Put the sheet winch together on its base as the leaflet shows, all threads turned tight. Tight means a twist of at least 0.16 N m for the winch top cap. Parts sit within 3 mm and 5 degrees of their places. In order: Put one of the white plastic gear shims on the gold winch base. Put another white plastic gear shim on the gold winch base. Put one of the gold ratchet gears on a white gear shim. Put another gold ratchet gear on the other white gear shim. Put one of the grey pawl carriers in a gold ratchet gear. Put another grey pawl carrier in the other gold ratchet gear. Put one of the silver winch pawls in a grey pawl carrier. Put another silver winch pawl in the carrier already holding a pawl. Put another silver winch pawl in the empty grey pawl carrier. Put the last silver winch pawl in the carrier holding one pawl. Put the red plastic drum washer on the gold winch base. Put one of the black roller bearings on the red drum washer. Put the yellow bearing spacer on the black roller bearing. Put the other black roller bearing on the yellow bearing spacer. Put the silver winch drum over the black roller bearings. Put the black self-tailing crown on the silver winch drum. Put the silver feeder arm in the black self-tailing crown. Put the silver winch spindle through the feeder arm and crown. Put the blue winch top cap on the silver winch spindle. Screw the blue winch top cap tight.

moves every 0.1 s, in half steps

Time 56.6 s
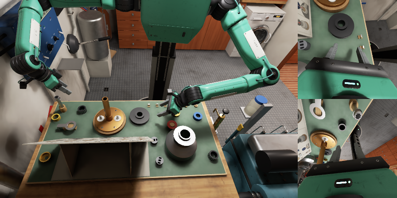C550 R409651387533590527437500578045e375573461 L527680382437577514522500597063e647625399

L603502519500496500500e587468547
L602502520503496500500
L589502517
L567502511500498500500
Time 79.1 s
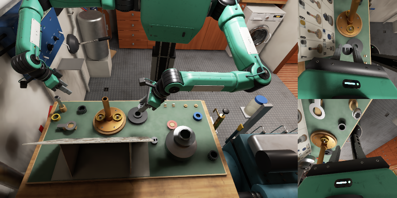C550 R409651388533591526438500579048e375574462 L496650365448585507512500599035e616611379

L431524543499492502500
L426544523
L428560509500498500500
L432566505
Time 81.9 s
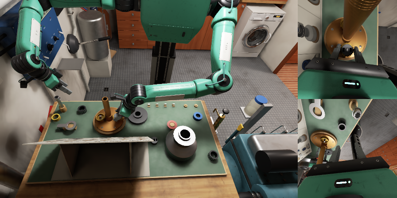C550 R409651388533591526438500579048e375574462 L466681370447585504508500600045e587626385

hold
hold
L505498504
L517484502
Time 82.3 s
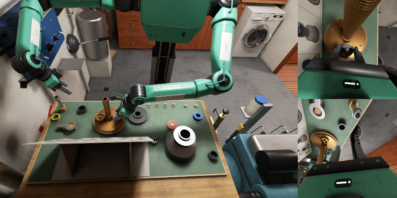C550 R409651388533591526438500579048e375574462 L467680371448585504508500600043e587626385

L531466501
L548456502500498497500
L564454506500496494500
L583456506499492492500
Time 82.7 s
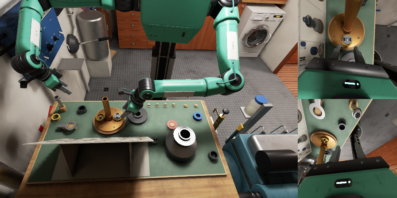C550 R409651388533591526438500579048e375574462 L478671371450587503506500600043e597622382

L595464498501490487507
L596474472500490484500
L587482449500488484500
L584484435500488484500
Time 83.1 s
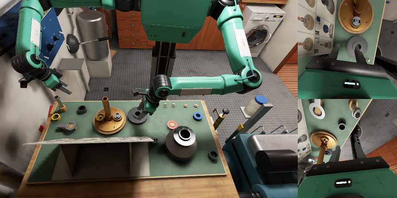C550 R409651388533591526438500579048e375574462 L498666363459591498497500600050e611616380

L580488429502490486500
L580496427502490486500
L578508432502488486500
L563536443501490487500
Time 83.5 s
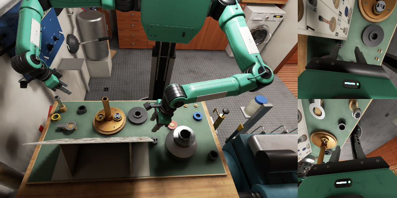C550 R409651388533591526438500579048e375574462 L515667347470595497488500599050e620610379

L545564457499494492500
L523566477
L508550494500498497500
L502526501
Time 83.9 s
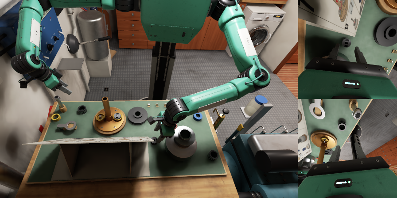C550 R409651387533591526438500579048e375574462 L519680342473596497486499599050e620614381

hold
L503498503
hold
hold
hold
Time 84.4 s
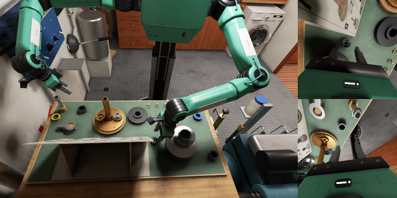C550 R409651388533591526438500579048e375574462 L519680342473596496486500599050e619615381

L496510499
L491524495
L490532496
L491532498
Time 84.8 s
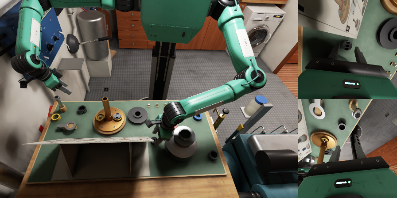C550 R409651388533591526438500579048e375574462 L518684341473596496486500599050e616617381

L497526500
L502520501
L500510503
hold
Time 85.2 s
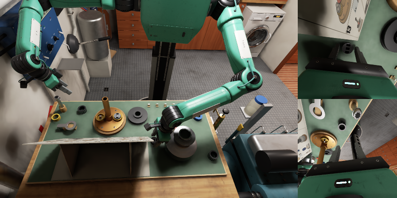C550 R409651388533591526438500579048e375574462 L517690341473596496486500599050e615619382

hold
L503498503499500502478
hold
hold
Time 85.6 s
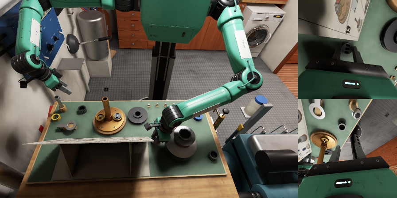C550 R409651388533591526438500579048e375574462 L517690341473596496486500599035e615619382

hold
L502494501500500500492
L502476501
L502458504500496500500
L504458514500486500500
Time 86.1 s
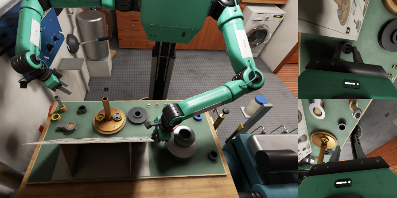C550 R409651387533591526438500579048e375574462 L517686341473596496485500599035e616617381

L503466524500474500500
L502476531500466500500
L502484534500464500500
L504492532500464500500
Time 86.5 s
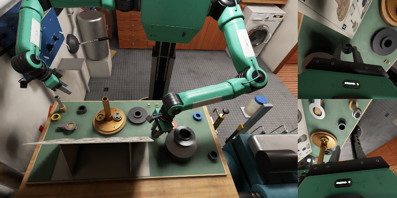C550 R409651388533591526438500579048e375574462 L517681346474596490465500594035e619617382

L502492531500462500500
L503494530500462500500
L503496530500464500500
L505498531500462500500
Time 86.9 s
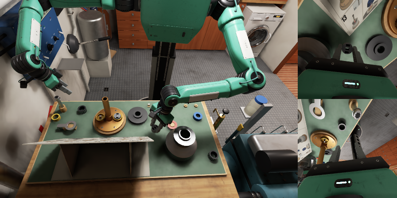C550 R409651388533591526438500579048e375574462 L517680353479596483437500578035e620620384

L503498530500462500500
L503498530500464500500
L503496530500464500500
L503498530500464500500
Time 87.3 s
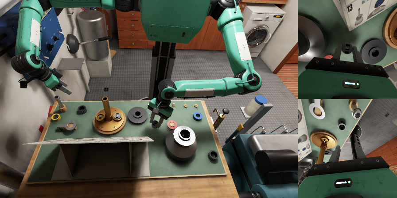C550 R409651388533591526438500579048e375574462 L518680359484596477418500557035e618625386

L503500530500462500500
L503500530500462500500
L503504527500464500500
L502506525500464500500
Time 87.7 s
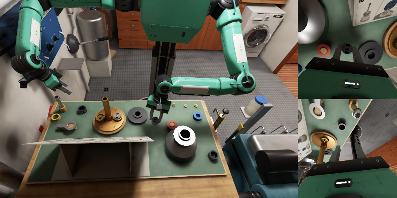C550 R409651388533591526438500579048e375574462 L518680365492596474405500531035e615630389

L502508525500464500500
L503510524500464500500
L503510524500466500500
L503506518500472500500e482508503
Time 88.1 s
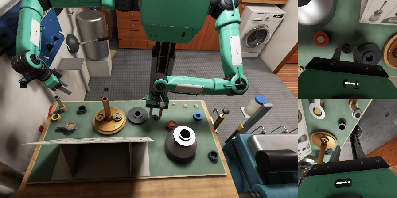C550 R409651388533591526438500579048e375574462 L518683370499596473400500503035e612636392

L502504513500480500500e487494494
L502502507
L503500505500498500500
hold
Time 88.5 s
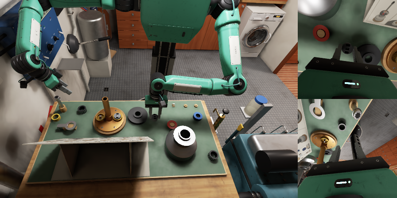C550 R409651387533591526438500579048e375574462 L518684372502596473400500494035e610635392

hold
L503508497
L504520493
L505520494
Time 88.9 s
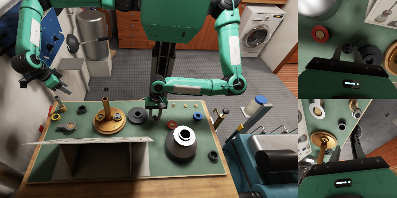C550 R409651388533591526438500579048e375574462 L518686371502596473400500494035e610636392

L505514497
L503510500
L502510501
hold
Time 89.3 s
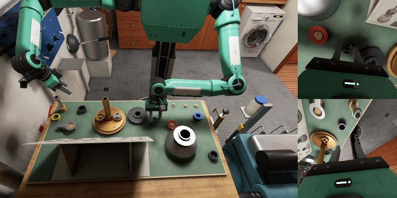C550 R409651388533591526438500579048e375574462 L519690370502596473400500494035e611637393

L503500503500500500513
hold
hold
hold
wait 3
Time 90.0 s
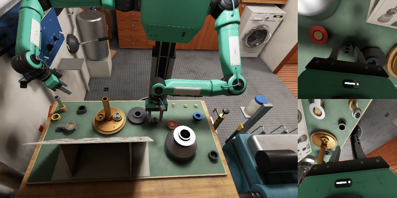C550 R409651388533591526438500579048e375574462 L519690370502596473400500494048e611637393

R522496514500500500503 L501482514
R544492528 L503464527
R568490538 L512452529496508499500
R586488541 L527448521492516501500
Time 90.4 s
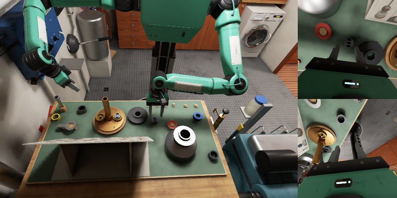C550 R420650393533591526438500579051e374574465 L520682375501596470400500498048e612635392

R600488534 L543450508489524501500
R603490521500502500500 L554456496486530501474
R605494507e507494453 L556458488485532502500
R605496496e513494434 L555458489486532504500
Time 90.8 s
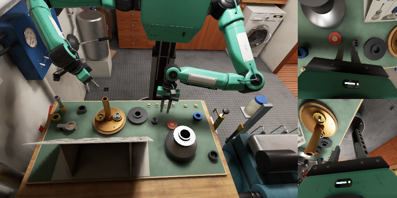C550 R442649397533591526439500579051e375574460 L531672374492592461402500521022e626628391

R606496489e517496422 L553458491486532504500
R606498489e524498418 L555458492486532504500
R605498486497502500500e530498414 L555456492485532505500
R603500486e534502413 L553458494485532508500
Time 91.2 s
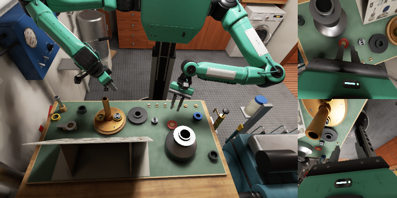C550 R462649394533591525439500579051e380573443 L541664372480587455409500541022e645618393

R602506483e542504406 L553458494486532509500
R599514481e552508407 L555458492488532508500
R593530475500502500500e556514408 L552458492488532508500
R589542469 L549460495488530511500
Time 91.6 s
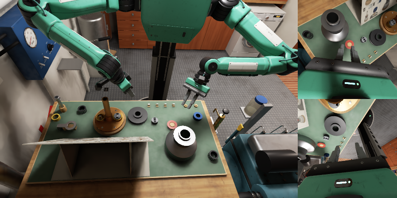C550 R487654388532591525440499580051e391574422 L554654370461580454424500565022e666606403

R580552466 L538468496492524509500
R574560464 L527476500495518506500
R568564461 L513488501
R567562460498502499500 L502496501499502502500
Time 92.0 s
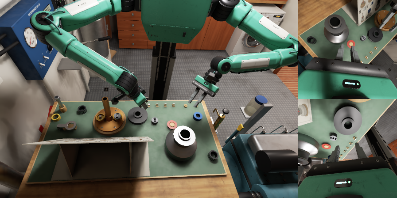C550 R503668380533591525440499580051e405582406 L560650369453577456431500573022e676599412

R567562460e570538447
R564560463497502500500
R552546471
R534532482
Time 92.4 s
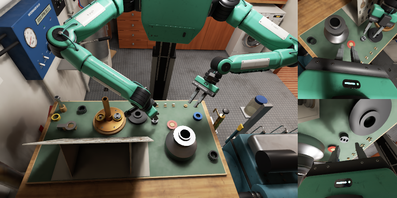C550 R516679373533591525441499581051e420590396 L560650369453577456431500573022e676599412

R515516492
hold
R496498502
hold
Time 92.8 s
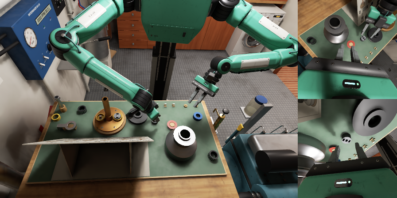C550 R518681372533591524441500581051e422592395 L559650369453577456431500573022e676599412

hold
hold
L499500502
R496498502
hold
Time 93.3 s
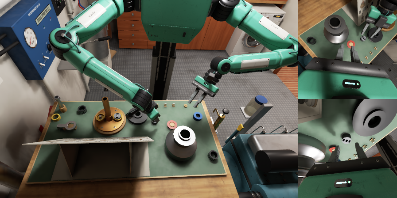C550 R517681371533591524441500581051e422592395 L559650369453577456431500573022e676600412

hold
hold
R503512505
R509526508
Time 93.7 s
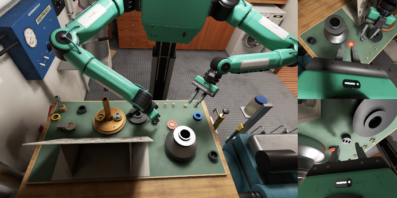C550 R518683372533591524441500581051e422593395 L559650369453577456431500573022e676600412

R511534509
R509532505
R505526504
R502518504
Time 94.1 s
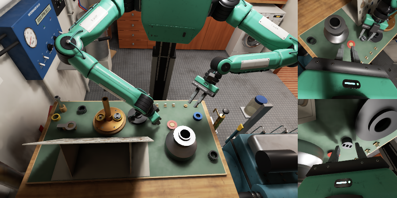C550 R520689373533591524441500581051e425597394 L559650369453577456431500573022e676600412

R499512504 L497498503
hold
hold
R499496502500500500477
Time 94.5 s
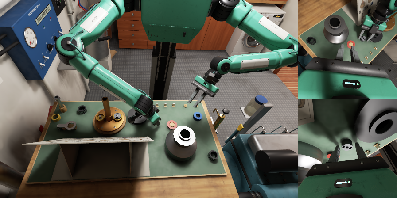C550 R520691373533591524441500581051e425598395 L559650369453577456431500573022e676600412

hold
hold
R500500503
R500496503
R500480503
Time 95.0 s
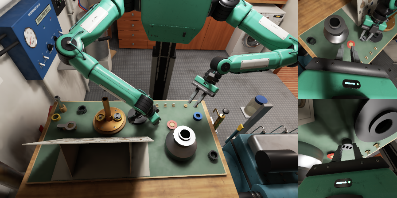C550 R520690373533591524441500581035e425598394 L559650369453577456431500573022e676600412

R499456502
R489430501e482456500
R479410500
R473402500
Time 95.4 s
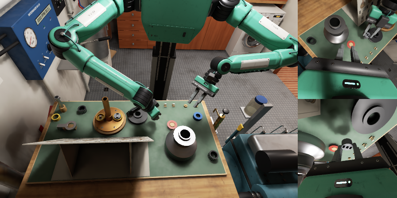C550 R518676372533591524441500581035e421589395 L559650369453576456431500573022e676600412

R472398499
R472400499
R469398499e469444518
R462402498
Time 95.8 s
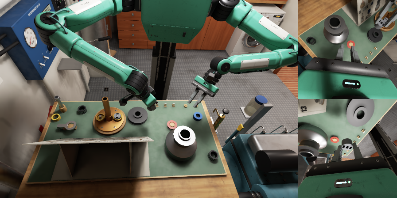C550 R511654372533591524441500581035e413577399 L559650369453577456431500573022e676600412

R453410496
R434428493
R416450490
R404472488e452486549
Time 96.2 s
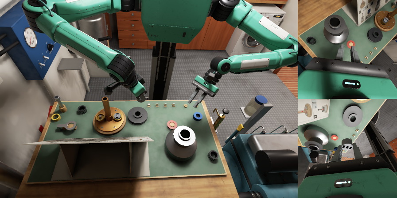C550 R497639370533591524441500581035e402570408 L559650369453576456431500573022e676600412

R401488485
R398496486
R398498486
R398500486
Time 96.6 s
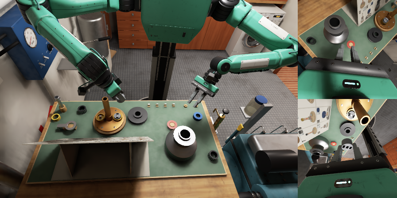C550 R474637366533591524441500581035e392570420 L559650369453577456431500573022e676600412

R401500485e475502534
R398500486e479498533
R398502486e481502531
R404518485e485508527
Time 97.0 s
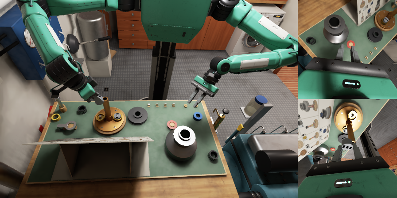C550 R452638362533591524441500581035e387571429 L559650369453577456431500573022e676600412

R413532487
R424556492
R445574499
R483582514
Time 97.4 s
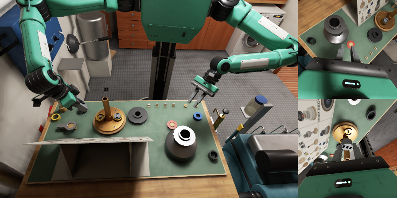C550 R435650360533591524441500581035e385575432 L559650369453577456431500573022e676600412

R522582530
R547578541
R554566542e505520494
R546552535e508514488
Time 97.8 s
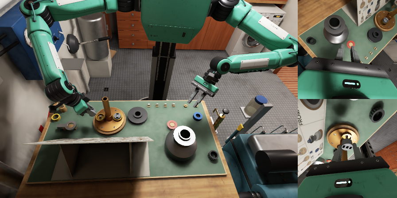C550 R442668368533591524441500581035e385581432 L559650369453577456431500573022e676599412

R530534524
R517516514
R506502505
hold
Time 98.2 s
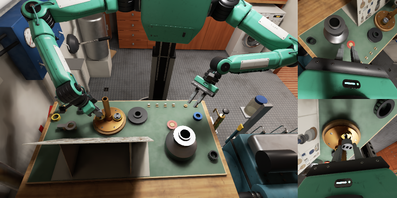C550 R446673371533591524441500581035e386582431 L559650369453577456431500573022e676600412

hold
hold
hold
R502496501
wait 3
R506508502
R509518502
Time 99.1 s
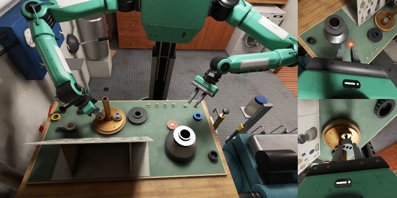C550 R447673371533591524441500581035e386583431 L559650369453577456431500573022e676600412

R506516502
R502510501
R500510503
R500512503
